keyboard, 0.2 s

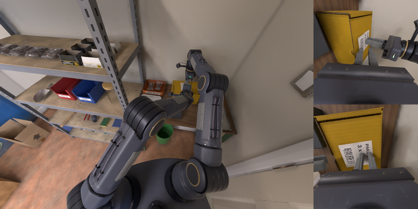R 231 529 648, 0 100 3, 14 -3 99, 13. L 203 499 550, 26 42 87, 12 -91 40, 14. Base. Head -11 50. Camera 1525, 0 77 64, 100 0 0

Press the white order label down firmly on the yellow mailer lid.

R> x1 L> a30 r24 s13 k2 j1 z40
